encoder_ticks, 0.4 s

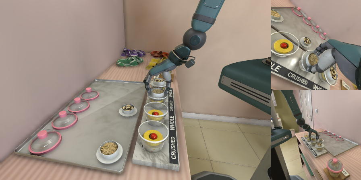R joints -57 22 142 -21 0, 271 352 92, 0 0 -100, 55 84 0, 56, tips 15 11 125, 22 81 126, 4 82 125. Torso joints 699. Base. Camera -215 596 375, 85 -25 -46, -30 -95 -2
1400,2303,3661,1808,2048,56,15,11,125,22,81,126,4,82,125,699,0,0,2048

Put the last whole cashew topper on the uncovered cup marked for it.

1400,2282,3663,1826,2048,60,15,10,125,21,84,126,4,84,125,699,0,0,2048
